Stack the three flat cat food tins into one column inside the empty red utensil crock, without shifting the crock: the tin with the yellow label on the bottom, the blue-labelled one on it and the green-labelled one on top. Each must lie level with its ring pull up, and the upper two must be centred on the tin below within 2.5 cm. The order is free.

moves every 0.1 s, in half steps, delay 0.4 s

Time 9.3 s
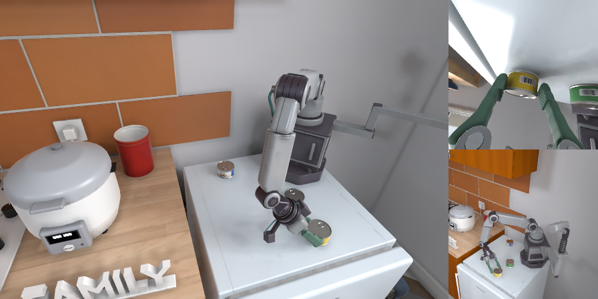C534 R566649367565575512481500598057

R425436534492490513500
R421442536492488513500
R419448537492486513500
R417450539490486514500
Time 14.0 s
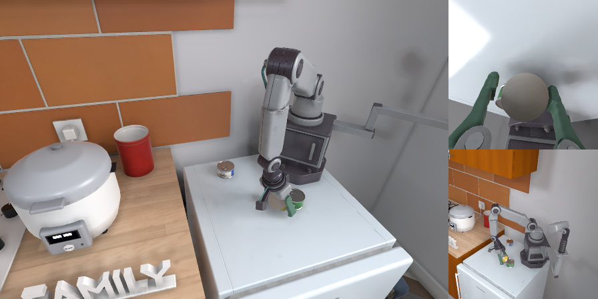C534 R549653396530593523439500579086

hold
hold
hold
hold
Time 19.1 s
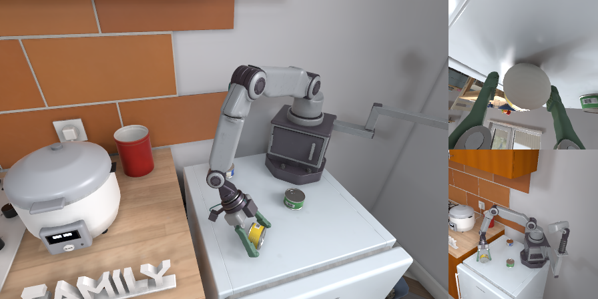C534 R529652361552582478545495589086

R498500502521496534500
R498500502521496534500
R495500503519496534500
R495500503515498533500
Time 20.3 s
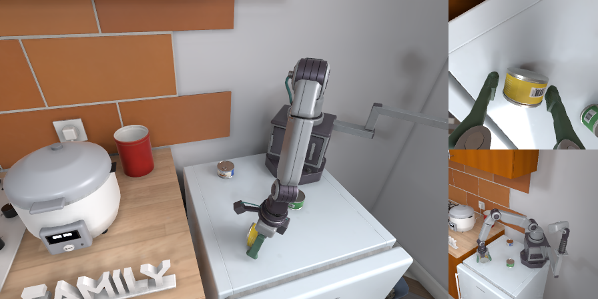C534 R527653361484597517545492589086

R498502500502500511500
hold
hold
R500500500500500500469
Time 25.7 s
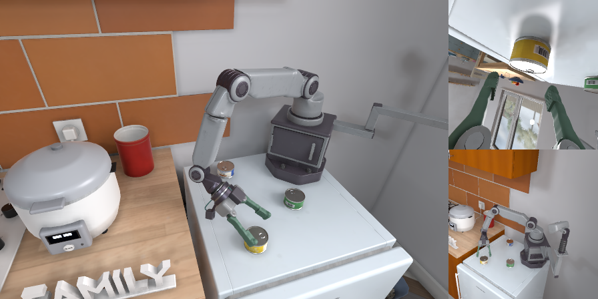C534 R528640361572556459550499587085

R484518510506512511500
R496518501505508507500
hold
R500504500
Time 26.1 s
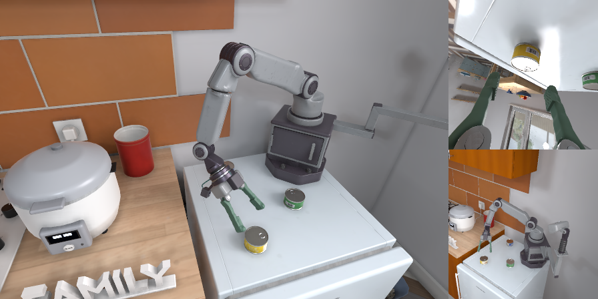C534 R521636366556570456562499578083

hold
hold
hold
hold
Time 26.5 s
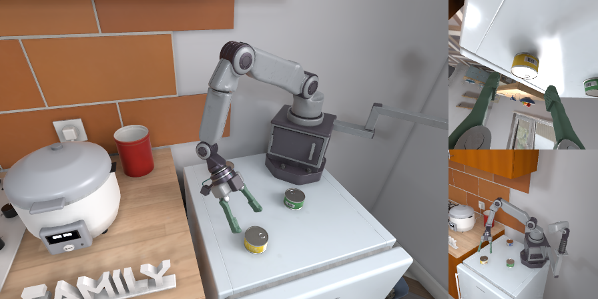C534 R520640367551574456566500575083

hold
R502512498500500502497
R505524495500502502491
R507536493500502500500
R507542493
R507538493500502500500
R505530493
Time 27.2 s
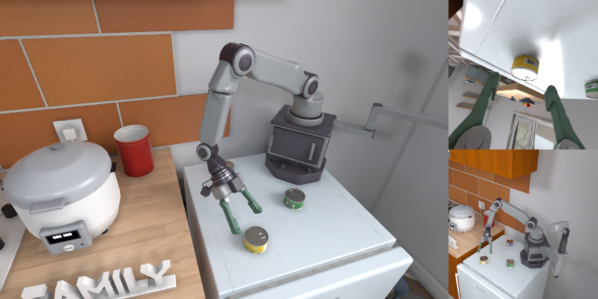C534 R520641367550574456566500575078

R503520496
R502512498
hold
hold
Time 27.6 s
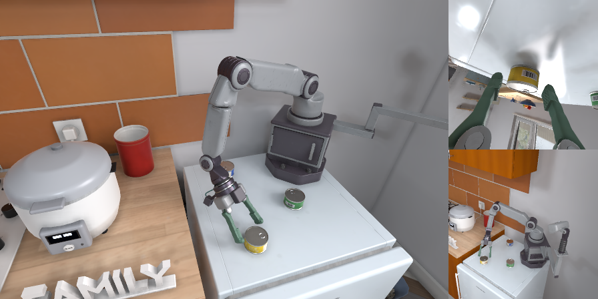C534 R522650365550574455567500574074

R500500500500500500474
hold
hold
hold
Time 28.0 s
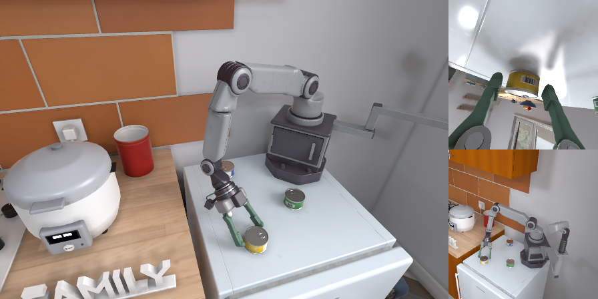C534 R522652365550574455567500574074

hold
hold
R500490500
R498476500
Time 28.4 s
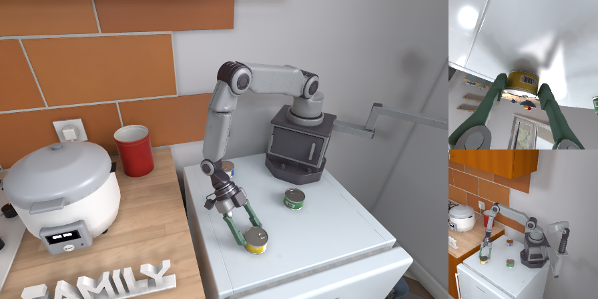C534 R522652365550574455567500574059

R493450503503502507500
R486426510506506513500
R474414520510508516500
R463414528511508518500
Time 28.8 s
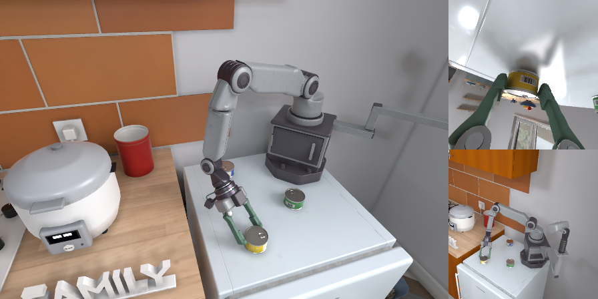C534 R522650365549574455567500574058

R452420535511508520500
R445426540513508520500
R438430543515510521500
R434434546515510521500
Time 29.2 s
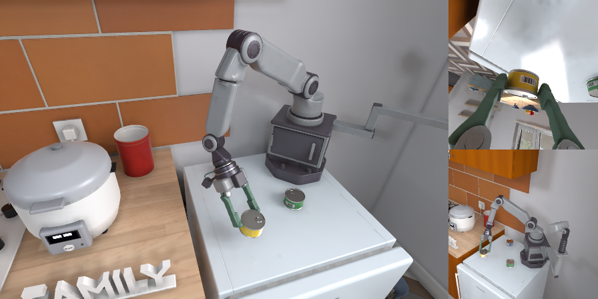C534 R517634368539581457570503571058

R431438547515510521500
R427442551515510521500
R425446550515510519500
R423448550515510519500
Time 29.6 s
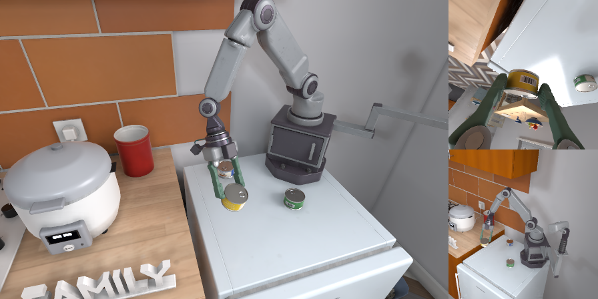C534 R505618376523590463574508567058

R421452552515512519500
R420456554515512517500
R418458555516510515500
R418462553514510514500
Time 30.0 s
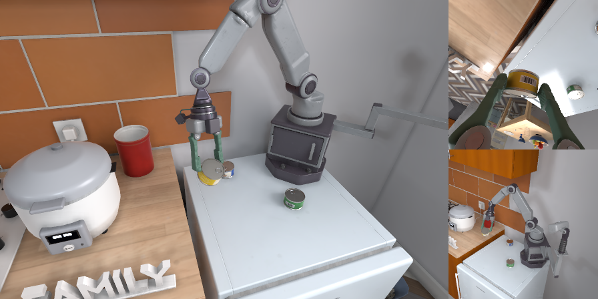C534 R489605387507596472577513562058

R416466553512510512500
R416470553512510512500
R416472553511508510500
R414478553509508508500
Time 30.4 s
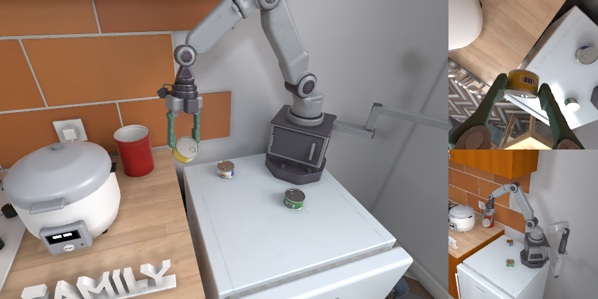C534 R472595399493598482580516557058

R414484553508508503500
R419488551506508501500
R426494545504506501500
R435498536504504501500
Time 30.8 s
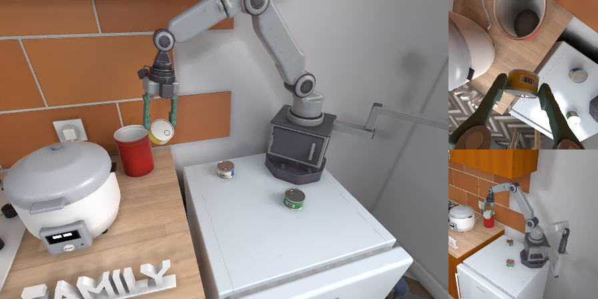C534 R453589411485599491583517553058

R447502528502504498500
R458504523
R469502515500502500500
R478502511
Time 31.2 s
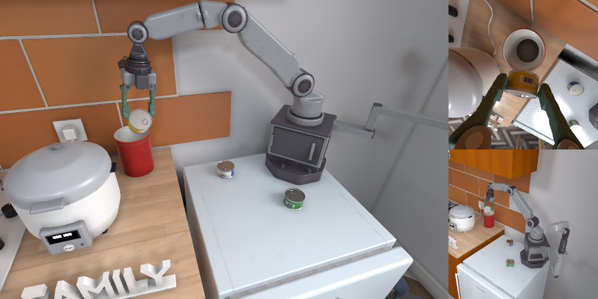C534 R436587421485599496586515550058

R487502508502500498500
R491502505
R496500501500500500500
hold
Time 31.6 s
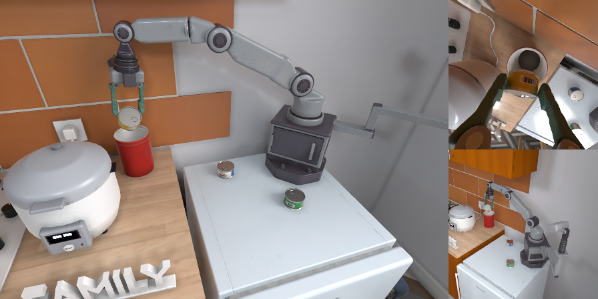C534 R428588426486599497587513548058

hold
hold
hold
hold
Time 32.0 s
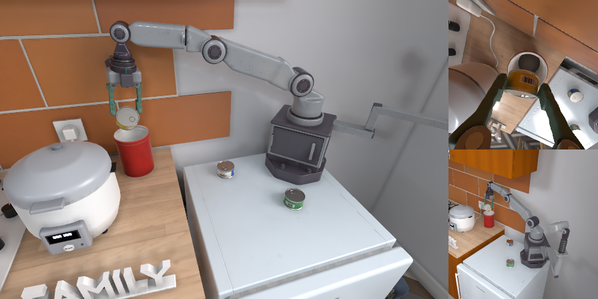C534 R426588427487599498587512548058

hold
R500512500500500498500
R500526500
R498542502501500496500
R497552504501500494500
R497560504501500492500
R498558502501500494500
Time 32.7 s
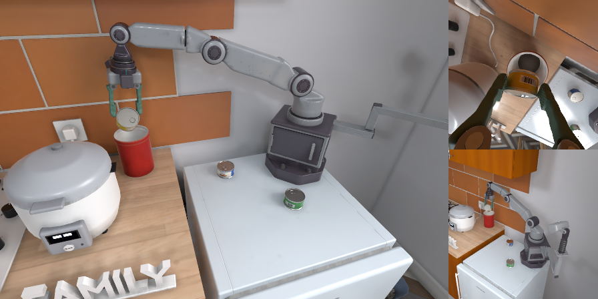C534 R426590427488599498587512548058

R500552502501500496500
R500542500500500498500
R500534500500500498500
R500530500
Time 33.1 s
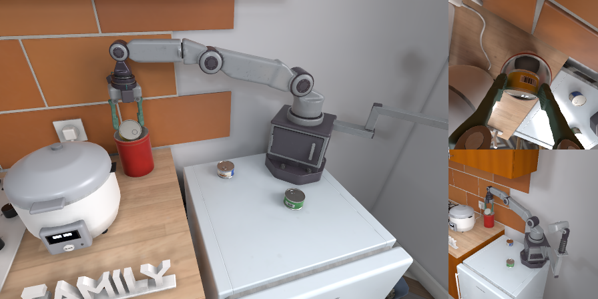C534 R426602427492600499587507548058

R498534500500500498500
R498540500
R508562501
R520582503
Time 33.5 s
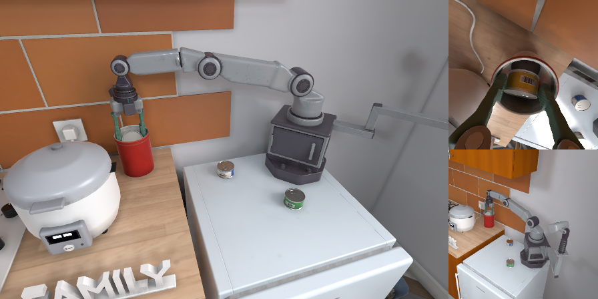C534 R426611427494600499587506548058

R500500500500500500500
R500500500500500500500
hold
hold
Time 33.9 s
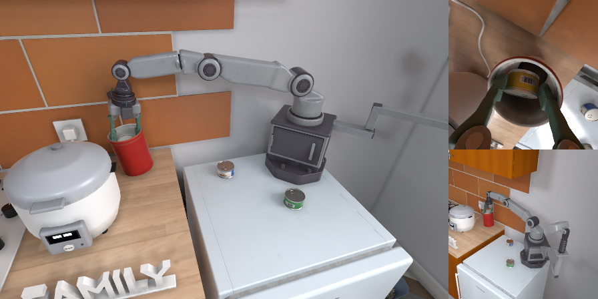C534 R421613427486599497587514548058

hold
hold
R504500501500500498500
R506498501501500496500
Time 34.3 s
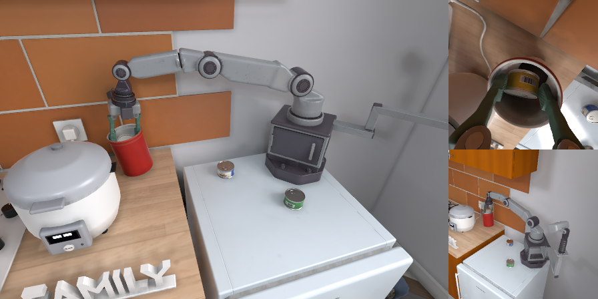C534 R421613427485599497586514548058

R508496501501500494500
R510496502501500494500
R512496502503500494500
R512494502503500494500
R512494502501500494500
R510494502501500494500
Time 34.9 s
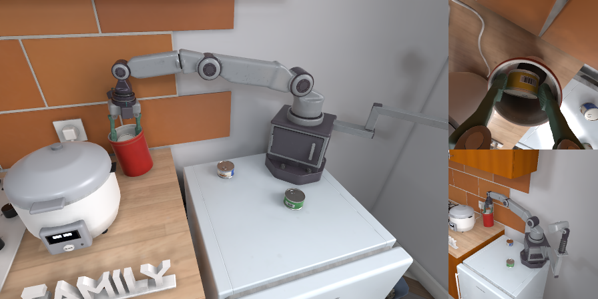C534 R422613427488599497587512548058

R508490501
R506484501500498498500
R504480503502488498500
R500482502502476500500
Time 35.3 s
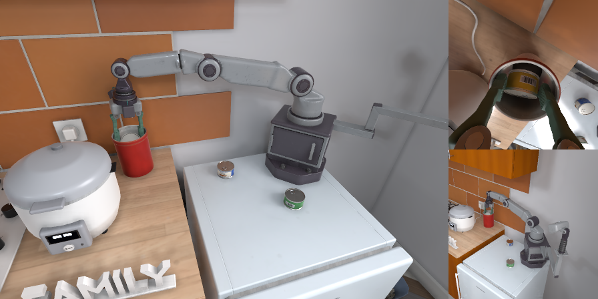C534 R425612427492600498587507548058

R498486502502468502500
R498490502502466502500
R498494500502466500500
R500496500502466500500
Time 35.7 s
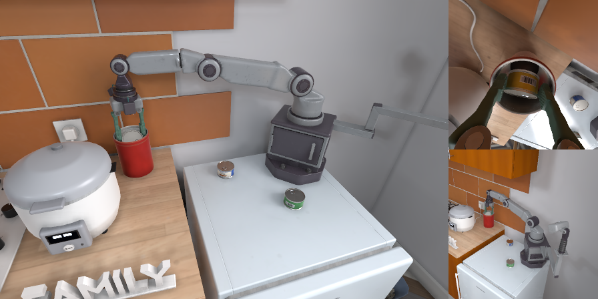C534 R426609428495600499585505552058

R500498500502466500500
R498498500502466500500
R498500498502466500500
R500500498502466500500
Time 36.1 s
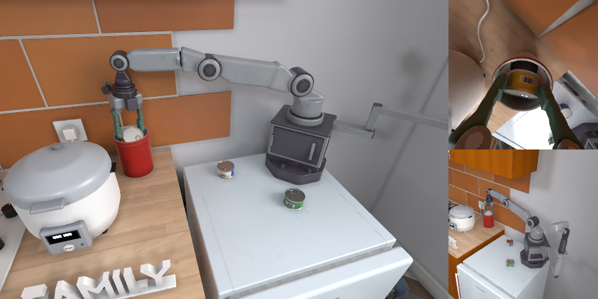C534 R426607428494600499570505571058

R500498498502466500500
R500498500502466500500
R500500500502466500500
R498500500502468500500
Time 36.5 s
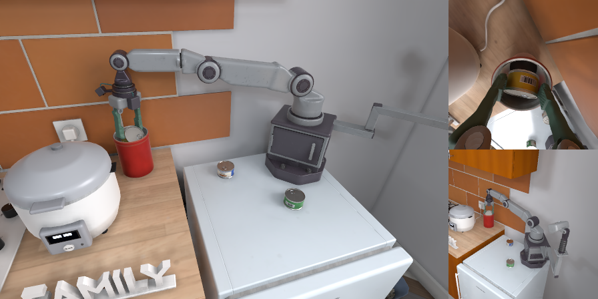C534 R425607428493600499549504587058

R498500500502474500500
R500500498502482500500
hold
R500498500500498500500
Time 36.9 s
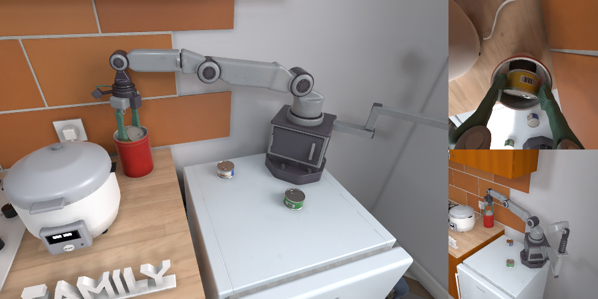C534 R425607427493600499524503597058

hold
hold
hold
hold
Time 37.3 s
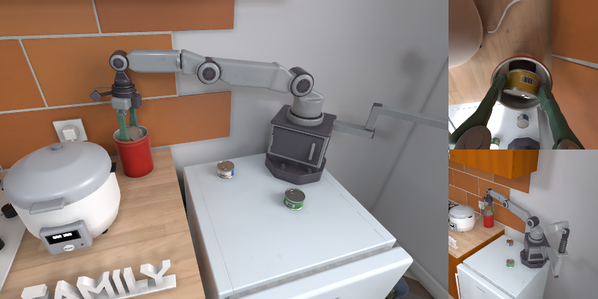C534 R425607427493600499510502599058

hold
R500502498
R501504496
R503506496
R503508496500500498500
R502510498
R500512498
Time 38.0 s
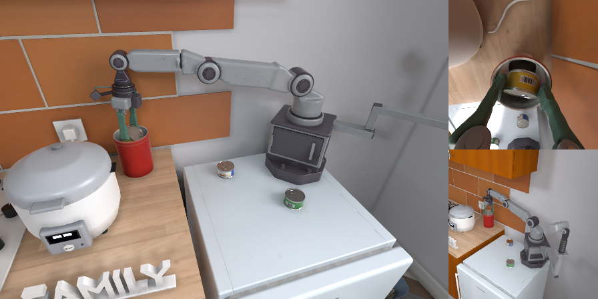C534 R425607427493600499510502599058

R500510500
R500508500
R500506500
R500508500
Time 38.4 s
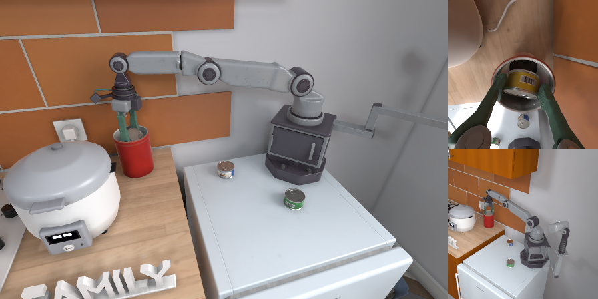C534 R426609426494600499510502599058

R500506500500500500500
R500504500
R500506500
R500506500
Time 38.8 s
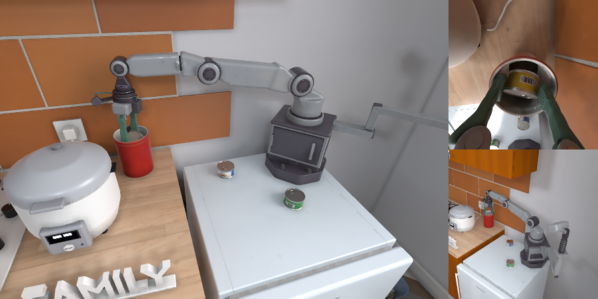C534 R426611426494600499510502599058

R500506500500500498500
R500508500
R500510500
R500504500
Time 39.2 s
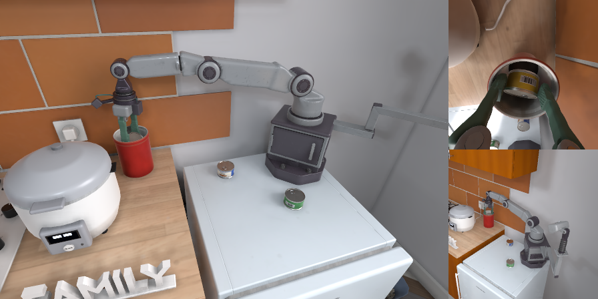C534 R426612426494600499510502599058

hold
hold
R500508500
R500516500
